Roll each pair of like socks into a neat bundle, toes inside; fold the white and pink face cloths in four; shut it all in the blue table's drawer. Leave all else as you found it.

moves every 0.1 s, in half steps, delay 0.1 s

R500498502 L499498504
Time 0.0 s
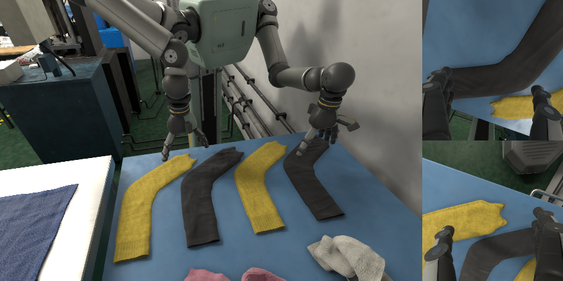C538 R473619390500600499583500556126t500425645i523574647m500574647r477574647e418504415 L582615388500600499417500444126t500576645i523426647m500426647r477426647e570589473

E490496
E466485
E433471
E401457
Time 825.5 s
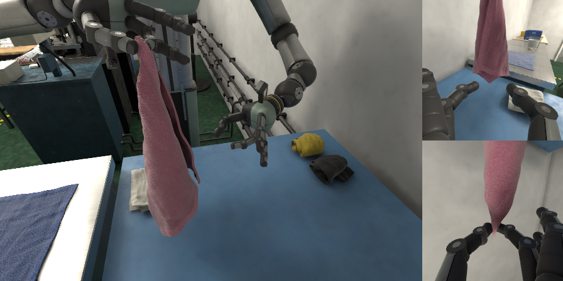C538 R473518326559521422576517562000t500492645i523578645m500510647r477578645e350523384 L507579352424517438437503578045t500532645i523402633m500469647r477398629e567551472

hold
hold
hold
hold
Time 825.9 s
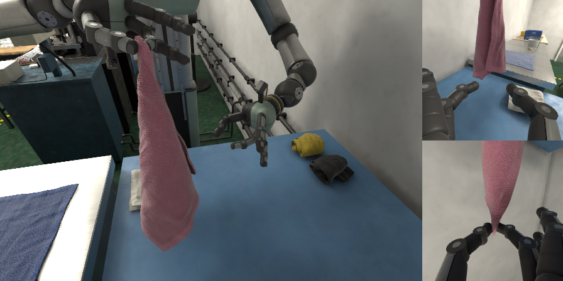C538 R473518326559521422576517562000t500492645i523578645m500510647r477578645e350523384 L507579352424517438437503578045t500532645i523402633m500469647r477398629e567551472

hold
hold
hold
hold
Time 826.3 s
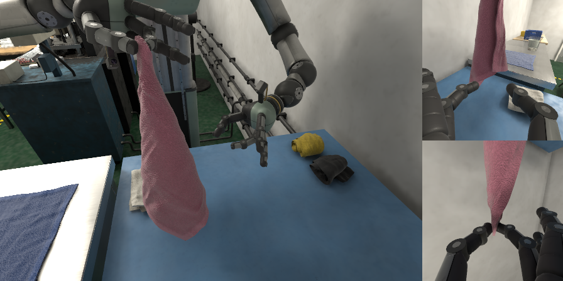C538 R473518326559521422576517562000t500492645i523578645m500510647r477578645e350523384 L507579352424517438437503578045t500532645i523402633m500469647r477398629e567551472

hold
hold
hold
hold
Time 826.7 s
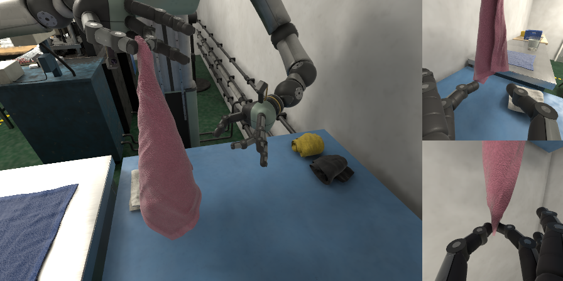C538 R473518326559521422576517562000t500492645i523578645m500510647r477578645e350523384 L507579352424517438437503578045t500532645i523402633m500469647r477398629e567551472

hold
hold
hold
hold
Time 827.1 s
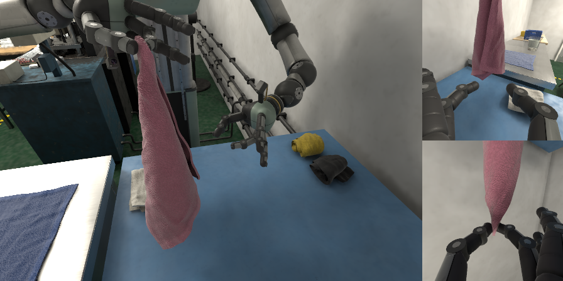C538 R473518326559521422576517562000t500492645i523578645m500510647r477578645e350523384 L507579352424517438437503578045t500532645i523402633m500469647r477398629e567551472

hold
hold
hold
hold
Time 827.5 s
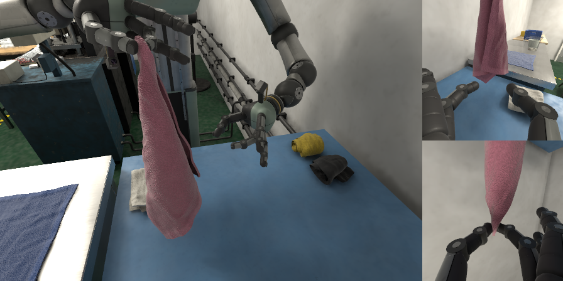C538 R473518326559521422576517562000t500492645i523578645m500510647r477578645e350523384 L507579352424517438437503578045t500532645i523402633m500469647r477398629e567551472

hold
hold
hold
hold
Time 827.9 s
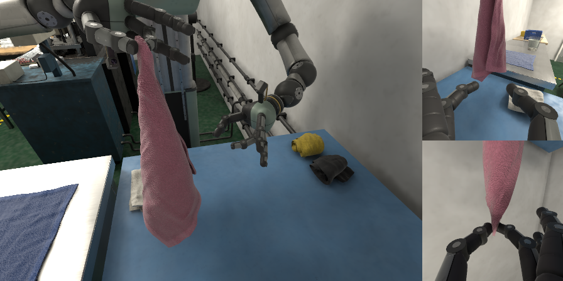C538 R473518326559521422576517562000t500492645i523578645m500510647r477578645e350523384 L507579352424517438437503578045t500532645i523402633m500469647r477398629e567551472

hold
hold
hold
hold
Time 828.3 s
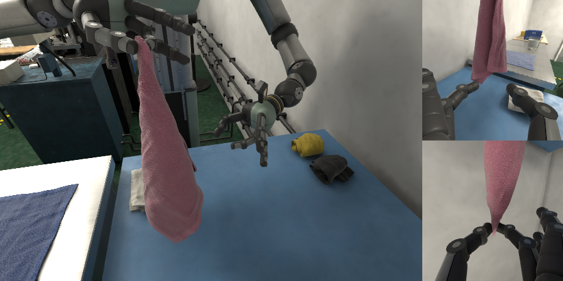C538 R473518326559521422576517562000t500492645i523578645m500510647r477578645e350523384 L507579352424517438437503578045t500532645i523402633m500469647r477398629e567551472

hold
hold
hold
hold
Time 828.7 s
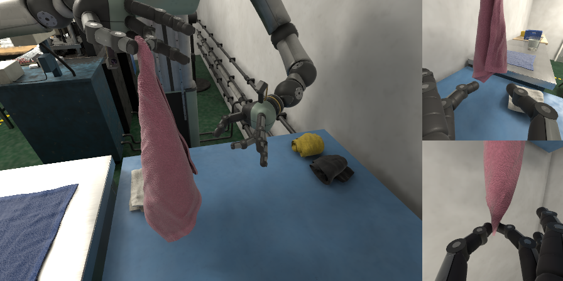C538 R473518326559521422576517562000t500492645i523578645m500510647r477578645e350523384 L507579352424517438437503578045t500532645i523402633m500469647r477398629e567551472

hold
hold
hold
hold
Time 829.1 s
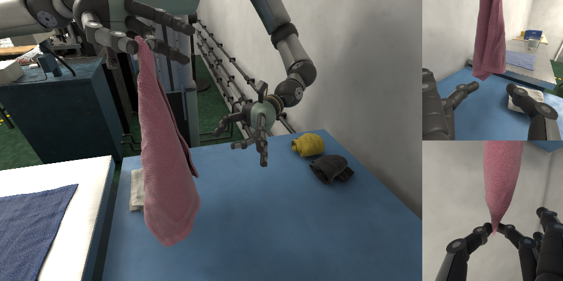C538 R473518326559521422576517562000t500492645i523578645m500510647r477578645e350523384 L507579352424517438437503578045t500532645i523402633m500469647r477398629e567551472

hold
hold
hold
hold
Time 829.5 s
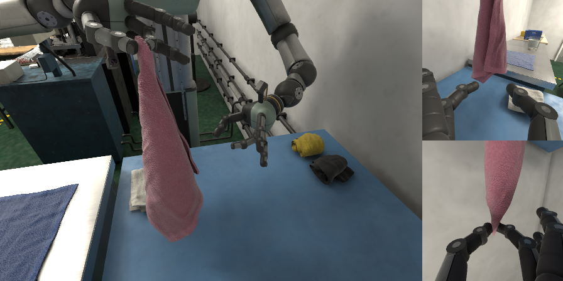C538 R473518326559521422576517562000t500492645i523578645m500510647r477578645e350523384 L507579352424517438437503578045t500532645i523402633m500469647r477398629e567551472

hold
hold
hold
hold
